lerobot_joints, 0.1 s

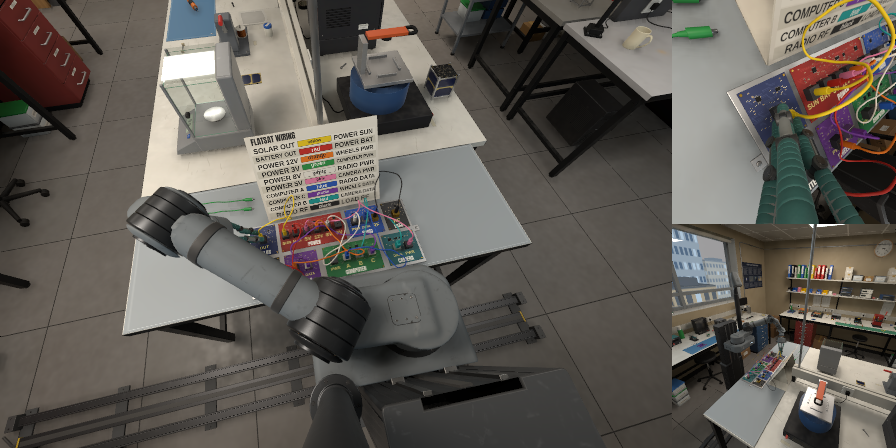R joints -88 36 69 79 -55 65 37, 405 351 921, 24 -50 -83, 35 -76 56, 15. Torso joints 895. Base. Camera 3 158 1709, 46 -8 -89, -17 -98 0
{"j1.pos": -88.0, "j2.pos": 36.2, "j3.pos": 68.8, "j4.pos": 78.5, "j5.pos": -54.7, "j6.pos": 65.2, "j7.pos": 36.8, "grip.pos": 12, "t1.pos": 894.8, "forward.pos": 0.0, "left.pos": 0.0, "turn_left.pos": 0.0}

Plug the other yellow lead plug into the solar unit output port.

{"j1.pos": -88.1, "j2.pos": 36.4, "j3.pos": 68.5, "j4.pos": 78.9, "j5.pos": -54.8, "j6.pos": 65.0, "j7.pos": 36.9, "grip.pos": 21, "t1.pos": 895.0, "forward.pos": 0.0, "left.pos": 0.0, "turn_left.pos": 0.0}
